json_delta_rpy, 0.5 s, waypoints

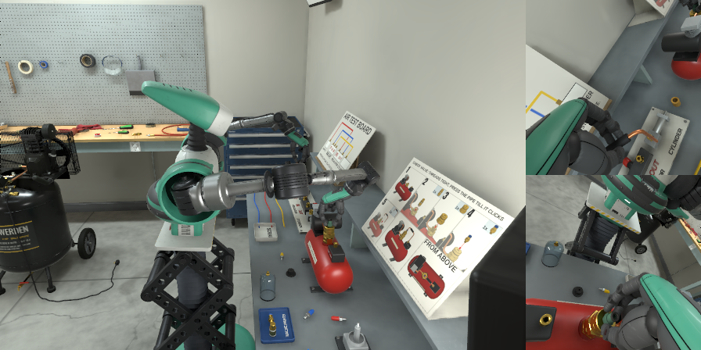R 486 -91 225, -1 -2 -100, -91 41 0, 15, tips 15 32 125, 24 62 126, 6 62 125, -10 40 66, -21 40 59. L 443 351 302, 1 0 -100, -87 50 -1, 8, tips 15 -35 123, 24 -58 125, 6 -58 125, -10 -43 56, -22 -42 51. Base. Camera 184 -1119 818, 6 93 -37, 100 -6 0

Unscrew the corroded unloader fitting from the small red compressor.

{"right": {"position": {"x": -0.7, "y": 0.0, "z": 0.0}, "rotation": {"roll": 0.8, "pitch": -0.1, "yaw": -2.4}, "grip": 0.00, "thumb": {"thumb_x": 0.8, "thumb_y": 10.1, "thumb_z": -2.4}, "index": {"index_x": -0.9, "index_y": -9.1, "index_z": -1.8}, "middle": {"middle_x": 0.1, "middle_y": -7.1, "middle_z": -1.9}, "ring": {"ring_x": 0.0, "ring_y": 0.0, "ring_z": -1.5}, "little": {"little_x": -0.6, "little_y": 0.1, "little_z": -0.6}}, "left": {"position": {"x": 0.3, "y": 0.1, "z": 0.4}, "rotation": {"roll": -0.2, "pitch": 0.3, "yaw": 0.5}, "grip": 0.00, "thumb": {"thumb_x": 1.0, "thumb_y": -11.2, "thumb_z": -4.0}, "index": {"index_x": -1.0, "index_y": 4.9, "index_z": -2.0}, "middle": {"middle_x": -0.2, "middle_y": 5.5, "middle_z": -2.3}, "ring": {"ring_x": -0.1, "ring_y": -0.2, "ring_z": -0.1}, "little": {"little_x": 0.7, "little_y": 0.9, "little_z": 0.1}}, "base": {"forward": 0.3, "left": 0.2, "turn_left": 0.0}}
